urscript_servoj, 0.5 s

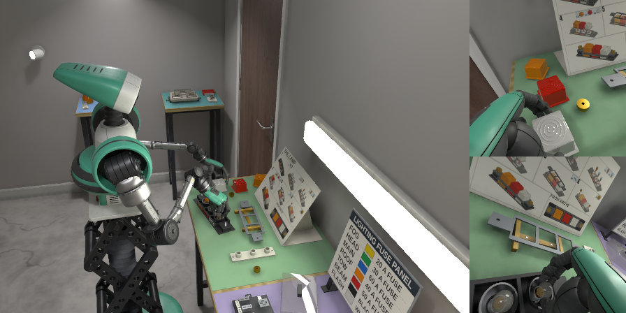R joints 20 8 -55 103 -18 -101 79, 403 -4 50, 2 0 -100, 87 -49 2, 16, tips 7 30 123, 24 60 125, 7 64 126, -10 43 56, -22 42 51. L joints 1 46 -13 99 58 -44 21, 475 265 36, 2 -45 -89, -100 -4 -1, 58, tips 15 -10 124, 24 -84 126, 6 -83 126, -10 -40 66, -21 -39 60. Torso joints 375. Base. Camera 9 -1458 1124, 27 84 -46, 96 -29 2
servoj([0.3486, 0.1373, -0.9615, 1.7894, -0.3172, -1.7712, 1.3775]) # right
rq_move(211) # right
set_thumb([0.007, 0.030, 0.123]) # right
set_index([0.024, 0.060, 0.125]) # right
set_middle([0.007, 0.064, 0.126]) # right
set_ring([-0.010, 0.043, 0.056]) # right
set_little([-0.022, 0.042, 0.051]) # right
servoj([0.0225, 0.8042, -0.2287, 1.7225, 1.0104, -0.7611, 0.3591]) # left
rq_move(100) # left
set_thumb([0.015, -0.010, 0.124]) # left
set_index([0.024, -0.084, 0.126]) # left
set_middle([0.006, -0.083, 0.126]) # left
set_ring([-0.010, -0.040, 0.066]) # left
set_little([-0.021, -0.039, 0.060]) # left
set_torso([0.375])
set_base([0.000, 0.000, 0.0000])

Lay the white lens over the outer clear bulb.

servoj([0.3560, 0.1321, -0.9524, 1.8117, -0.3156, -1.8068, 1.3637]) # right
rq_move(154) # right
set_thumb([0.012, 0.019, 0.124]) # right
set_index([0.025, 0.076, 0.125]) # right
set_middle([0.007, 0.076, 0.126]) # right
set_ring([-0.010, 0.042, 0.058]) # right
set_little([-0.022, 0.041, 0.052]) # right
servoj([0.0224, 0.8047, -0.2284, 1.7209, 1.0128, -0.7601, 0.3566]) # left
rq_move(114) # left
set_index([0.024, -0.077, 0.126]) # left
set_middle([0.006, -0.080, 0.126]) # left
set_ring([-0.011, -0.040, 0.066]) # left
set_little([-0.021, -0.040, 0.060]) # left
set_base([0.000, 0.000, -0.0001])
